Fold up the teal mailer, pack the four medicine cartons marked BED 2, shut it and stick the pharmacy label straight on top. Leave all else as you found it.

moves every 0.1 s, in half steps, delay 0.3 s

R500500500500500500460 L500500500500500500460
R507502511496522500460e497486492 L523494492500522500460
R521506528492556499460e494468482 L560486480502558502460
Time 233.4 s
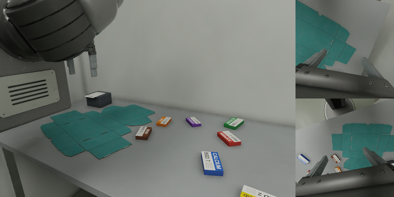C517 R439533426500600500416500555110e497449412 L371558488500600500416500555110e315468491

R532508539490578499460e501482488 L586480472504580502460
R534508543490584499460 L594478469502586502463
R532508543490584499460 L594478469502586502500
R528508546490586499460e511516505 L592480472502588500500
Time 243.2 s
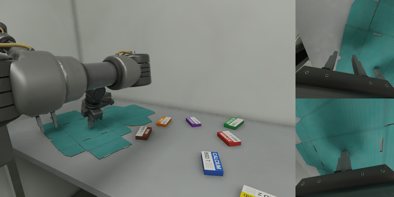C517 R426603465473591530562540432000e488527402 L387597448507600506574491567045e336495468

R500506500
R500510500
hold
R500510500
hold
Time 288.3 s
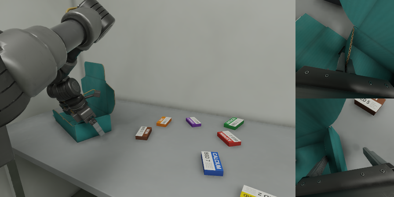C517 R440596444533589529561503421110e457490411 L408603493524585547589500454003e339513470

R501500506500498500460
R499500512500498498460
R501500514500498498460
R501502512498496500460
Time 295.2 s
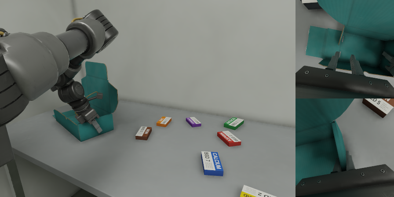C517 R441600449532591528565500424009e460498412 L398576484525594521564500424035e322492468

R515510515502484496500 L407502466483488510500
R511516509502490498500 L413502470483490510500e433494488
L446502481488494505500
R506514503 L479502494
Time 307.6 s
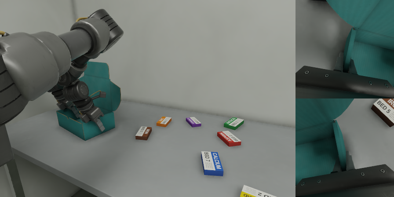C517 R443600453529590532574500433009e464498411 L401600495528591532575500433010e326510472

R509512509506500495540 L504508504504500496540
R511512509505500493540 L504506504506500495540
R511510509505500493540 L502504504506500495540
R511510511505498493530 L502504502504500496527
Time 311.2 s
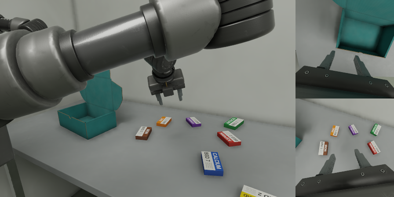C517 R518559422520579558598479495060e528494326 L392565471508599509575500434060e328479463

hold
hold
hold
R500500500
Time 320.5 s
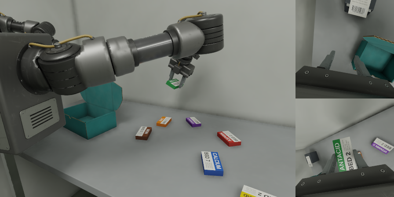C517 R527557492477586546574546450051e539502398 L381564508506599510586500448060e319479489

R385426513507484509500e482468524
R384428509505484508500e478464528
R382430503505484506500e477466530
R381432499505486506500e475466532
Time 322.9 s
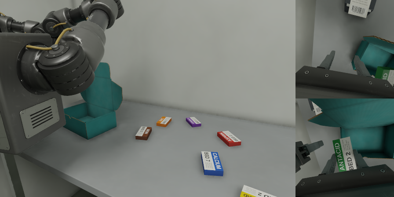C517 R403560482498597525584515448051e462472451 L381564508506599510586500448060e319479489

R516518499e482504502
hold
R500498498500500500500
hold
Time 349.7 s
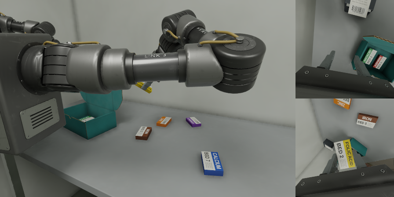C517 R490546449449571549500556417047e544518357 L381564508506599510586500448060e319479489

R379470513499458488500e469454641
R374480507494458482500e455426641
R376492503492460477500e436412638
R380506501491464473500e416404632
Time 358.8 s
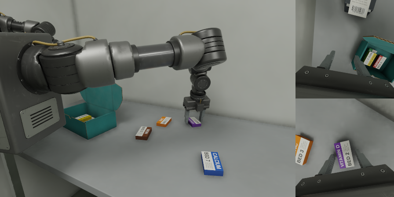C517 R550602471495597523598500520063e541513398 L381564508506599510586500448060e319479489

R500500500500500500497
hold
R500500500500500500496
hold
R500500500500500500497
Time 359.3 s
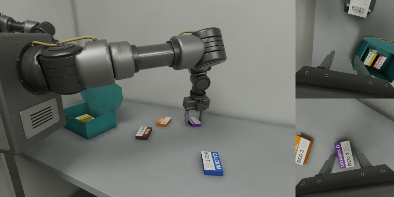C517 R550602471495597523598500520063e541513398 L381564508506599510586500448060e319479489

hold
R500498500500500500497
hold
R498498500502500500497
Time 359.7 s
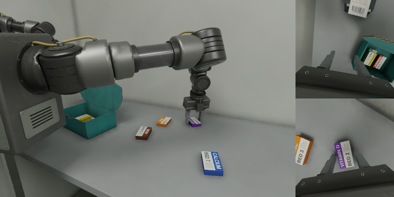C517 R550602471495597523598500520056e540513398 L381564508506599510586500448060e319479489

R498500498
R500500498500502500497
hold
R500500500500500500497
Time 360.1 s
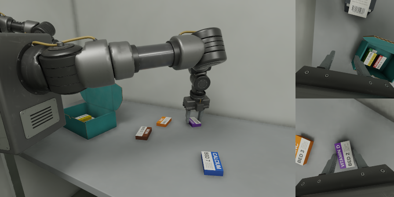C517 R550602471495597524598500520050e541513398 L381564508506599510586500448060e319479489

R500500500
R500500500500500500497
hold
hold
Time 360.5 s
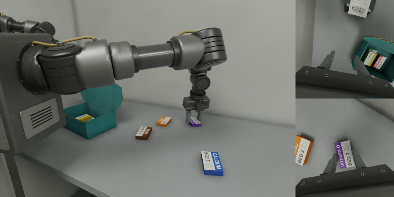C517 R550602471495597524598500519044e541513398 L381564508506599510586500448060e319479489

hold
R500462500
R501422506502500500500
R496400526508506501500
R492394549514510505500
R490396569521514506500
R487398581525516508500
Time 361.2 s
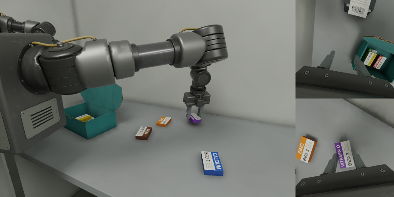C517 R550594471495597525598500519044e541510396 L381564508506599510586500448060e319479489

R479396582527516510500
R471394575525514512500e489468513
R462388570525512512500e487464515
R456390566525510512500e487466515
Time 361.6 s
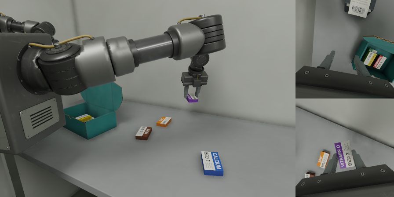C517 R548571485494592539600502509044e539503398 L381564508506599510586500448060e319479489

R447392559523508512500e489474511
R438392552521506512500e487472513
R432394544519504512500
R425396539517502512500
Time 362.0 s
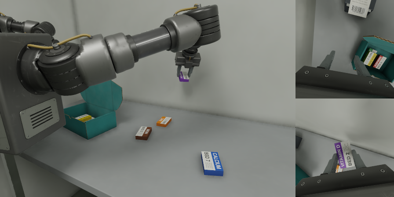C517 R541548501491582556599510501044e537496401 L381564508506599510586500448060e319479489

R419400534517500512500
R412404528515498511500
R407412518513498511500
R399414511511496511500
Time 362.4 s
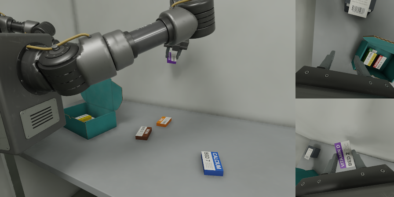C517 R526525510486573567598519500044e534490404 L381564508506599510586500448060e319479489

R392422506509496511500e479466512
R388428500507496509500e477464512
R385438492507494509500e477468514
R382448485505494510500
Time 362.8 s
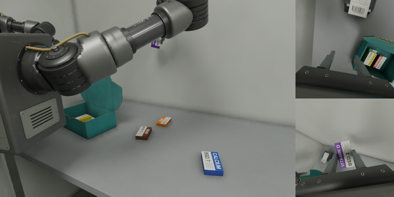C517 R506505515479564574596527504044e530483407 L381564508506599510586500448060e319479489

R380460479501494508500
R377472473499492506500
R377488467496494504500
R376502463492496505500
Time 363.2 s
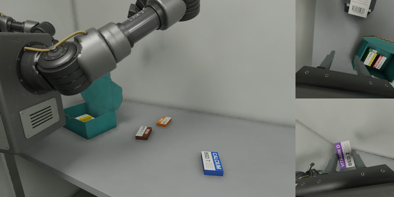C517 R481492513472559576594534508044e524476410 L381564508506599510586500448060e319479489

R380520459490496503500e458470526
R385536454488496501500e456472528
R395552451484498501500e455478532
R403568451482502500500
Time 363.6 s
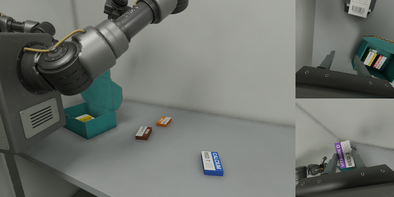C517 R454488507467560573592538511044e517470416 L381564508506599510586500448060e319479489

R415584449478506498500
R427596448476508496500
R443606451474512496500
R459616451471516495500
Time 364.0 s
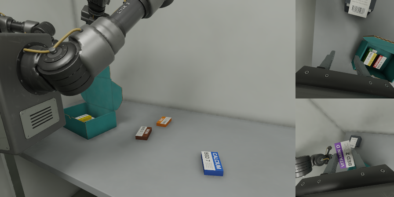C517 R431499496466567566592539507044e507465423 L381564508506599510586500448060e319479489

R474620452471518493500e442508547
R486622453471522491500e439500538
R500622454471526489500e437502536
R514622453471530487500e440518544
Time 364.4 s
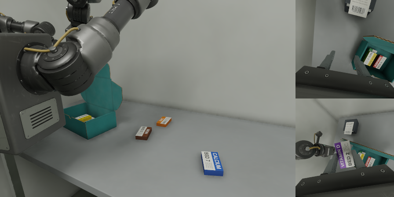C517 R419519487473578556593537494044e495465434 L381564508506599510586500448060e319479489

R524622454470536485500e440526546
R534622457472538482500e435524540
R544618458476540480500e438536542
R547604460480540480500e450550543
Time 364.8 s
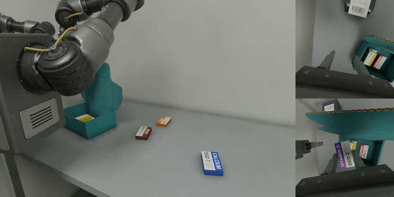C517 R417549475490591539591524467044e481467442 L381564508506599510586500448060e319479489

R532566473487526487500e470538529
R513522491
hold
R500498498500500500500
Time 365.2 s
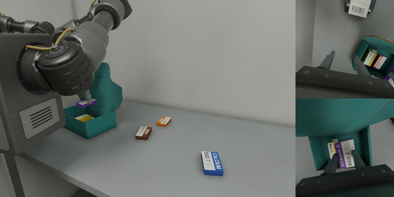C517 R426574466513597521579503439044e468475452 L381564508506599510586500448060e319479489

R498504500500500498496
R498532502500500498509
R498564500
R500576500
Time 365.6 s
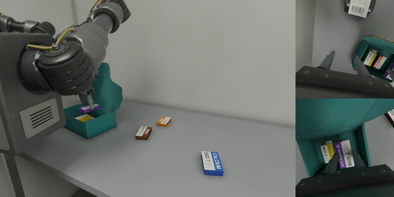C517 R428577465515597519576500435044e467477453 L381564508506599510586500448060e319479489

R500572500
R500552500
R498532498
R500514498
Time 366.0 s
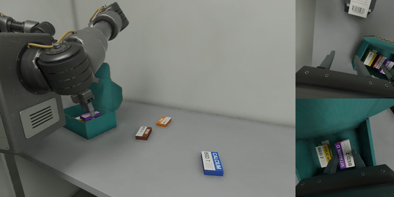C517 R427589465516597518576499435044e465487458 L381564508506599510586500448060e319479489

R500504498
R500502500498500500509
hold
hold
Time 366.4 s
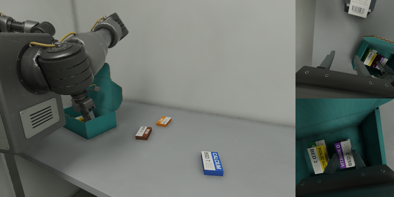C517 R427597465516597519576500435044e464494460 L381564508506599510586500448060e319479489

hold
hold
R500502500500500502516
hold
hold
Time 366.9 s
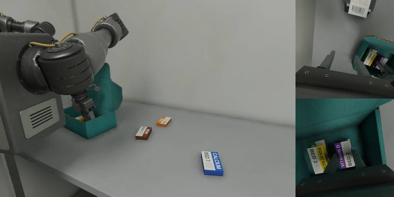C517 R427597465516597518576499435044e464494460 L381564508506599510586500448060e319479489

hold
R500496498
hold
R500478500
R500444500
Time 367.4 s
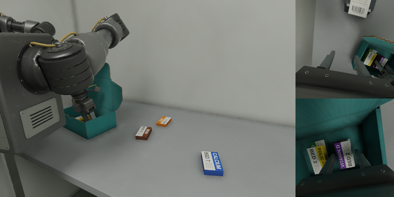C517 R427597465516597518576500435060e464494460 L381564508506599510586500448060e319479489

R500418500e507426471
R500412500
R500430498
R500468500
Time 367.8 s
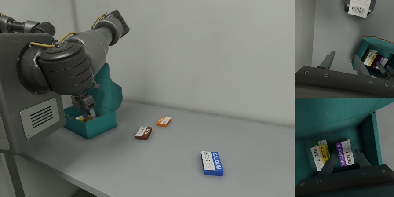C517 R427591465516597518576500435060e465489459 L381564508506599510586500448060e319479489

hold
hold
R500500500
B496500499
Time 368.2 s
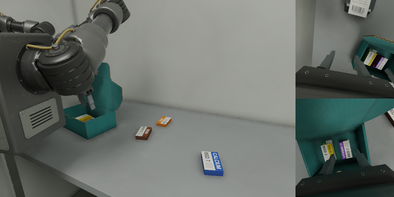C517 R427577465516597518576500436060e467477453 L381564508506599510586500448060e319479489

B485500495
B470500488
B456501481
B448502477
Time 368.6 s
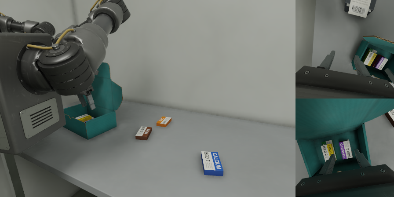C517 R427577465516597518576500436060e467477453 L381564508506599510586500449060e319479489

B445502477
R502500498 B449502481
R500502504 B457501485
B470501490
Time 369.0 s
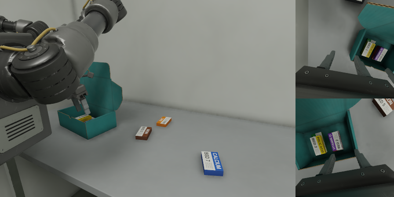C517 R426577446516597517574500432060e466477433 L382564491506599510584500445060e319479474

B486501495
hold
hold
hold
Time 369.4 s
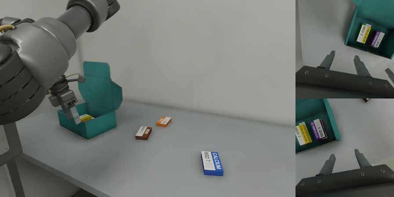C517 R424577425517597517570500429060e464477410 L382564472507599510581500441060e319479459

hold
hold
hold
hold
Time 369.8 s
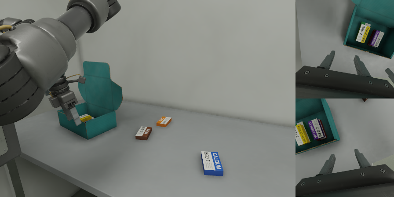C517 R425578425517597516570500429060e464477409 L383565472507599510581500441060e319479459

R516484521497520510485 L516528527511504491475 B500500500
R530464537496542520500 L530552547522508482500
R542454546494550525500 L537564557528510477500
R547454548494550525500 L537560555526508480500
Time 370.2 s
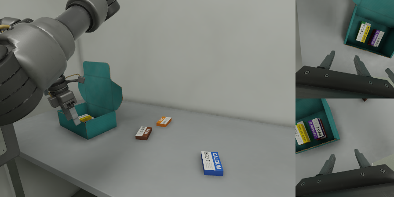C517 R425577425517597517570500429060e463477409 L382564472507599510581500441060e319479458

R550452546494548525500 L521536534517504486500
R554448545494548527500 L507512511
R558444545495546531500
R560442547495544533500
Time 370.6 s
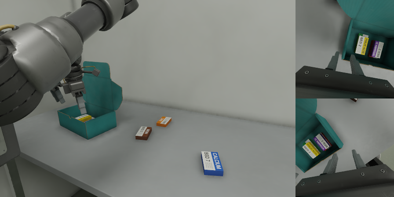C517 R433569434505599509542506409045e479477402 L389576483521594526577500436035e317489463

R559442551497542534500e553506459
R555440555497540536500
R552436560500536540500
R548432566502534544500
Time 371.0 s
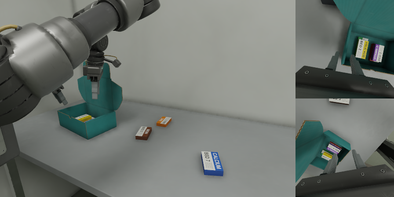C517 R445556444485599506507507400045e494478393 L390578484524593529577500436035e317491463

R543428572506528546500
R535424581511524549500
R524424586513518551500
R514428585514512547500
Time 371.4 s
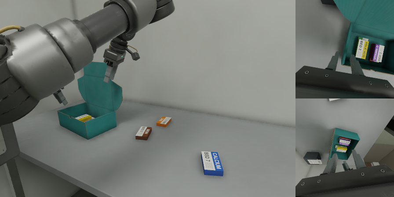C517 R457543457459590512477503403045e502481387 L390578484524593529577500436035e317491463

R507458554511506529500
R500486520
hold
hold
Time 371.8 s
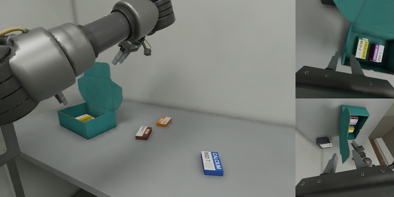C517 R463526475432568526464500407045e502486391 L390578484524593529577500436035e317491463

hold
hold
R498500500 L500500502
R496500500 L498500502
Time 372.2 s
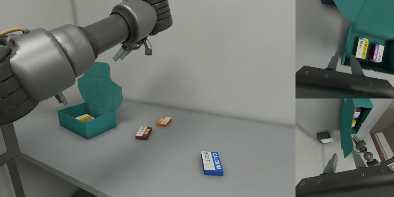C517 R463524477429564528463500407045e502487392 L390578484524593529577500436035e317491463

hold
hold
R500500500
hold
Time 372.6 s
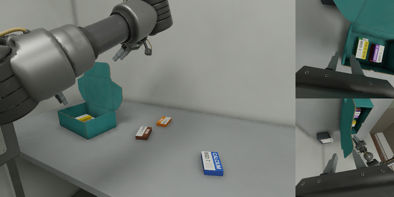C517 R463525478429565528463500407045e502487392 L390578485524593529577500436035e317491463

L502512502502500498500
L507530507504500496500
L511544513506500495500
L513548515506502495500
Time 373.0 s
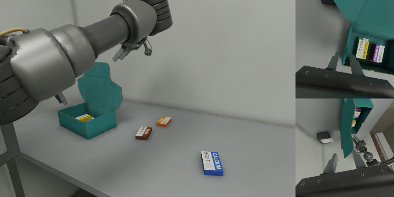C517 R463525478429565528463500407045e501487392 L390578485524593529577500436035e316491463

L511548513506502495500
L511548513505500493500e509536507
L509536509506500495500
L504516504
